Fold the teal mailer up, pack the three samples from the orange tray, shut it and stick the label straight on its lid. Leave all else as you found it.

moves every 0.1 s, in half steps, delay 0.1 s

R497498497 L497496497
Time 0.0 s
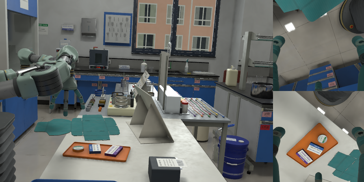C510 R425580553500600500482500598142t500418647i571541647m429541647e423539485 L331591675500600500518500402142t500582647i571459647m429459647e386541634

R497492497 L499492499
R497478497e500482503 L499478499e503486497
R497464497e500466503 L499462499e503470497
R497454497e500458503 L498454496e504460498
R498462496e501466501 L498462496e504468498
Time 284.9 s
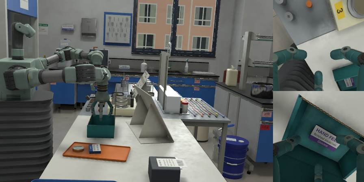C510 R454611635500600500494500600083t500450647i543525647m457525647e439542563 L432590734500600500598500517051t500534635i529483635m471483635e370529767

R498510349500490500500t500497500i503502500m498501500
R497512350500490500500
R497512353500490500500t500497500i503501500m497501500
R497512353500490500500
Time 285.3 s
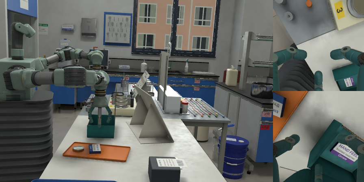C510 R455613612500600500489500599088t500448647i545526647m455526647e433543546 L432590733500600500598500517051t500534635i529483635m471483635e370529767

R497510353500492500500t500497500i503501500m497502500
R497510353499492499500e420508404
R497510361497492500500t500498500i502501500m498502500e426506421
R498510378497492500500e437504439
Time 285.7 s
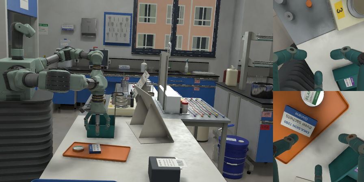C510 R455615587501600501483499599093t500445647i547527647m453527647e419545526 L432590733500600500598500517051t500534635i529483635m471483635e370530767

R498506412499494501500e455506460
R498502451
hold
hold
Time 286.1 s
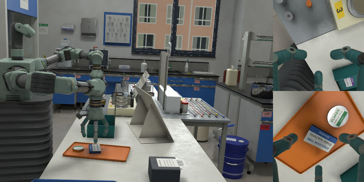C510 R455617569500600501479499598096t500444647i548528647m452528647e409546516 L432590733500600500598500517051t500534635i529483635m471483635e370530767

hold
hold
hold
hold
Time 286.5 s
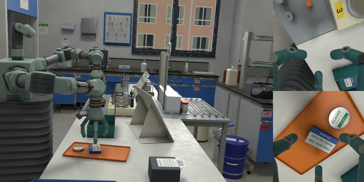C510 R455617569500600500479500598096t500444647i548528647m452528647e409546516 L432590733500600500598500517051t500534635i529483635m471483635e370530767

R497496503
R499496504
hold
hold
hold
